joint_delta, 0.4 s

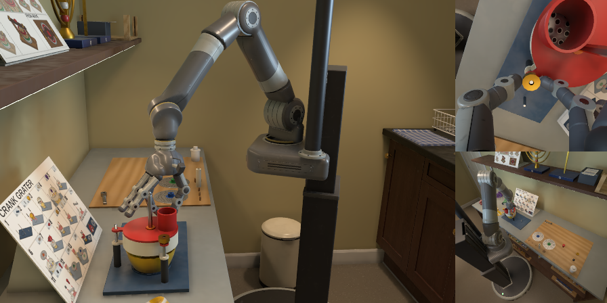R joints -53 29 3 110 -6 44 -7, 333 453 152, -4 10 -99, 67 74 5, 28, tips 0 -27 176, 30 124 157, 0 24 178, -30 122 160. Torso joints 790. Base. Camera -135 1534 672, 24 -93 -28, -96 -26 3

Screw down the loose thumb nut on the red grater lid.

R489499486501517500559481t500514495i500492506m500479492r500493505 B500500500
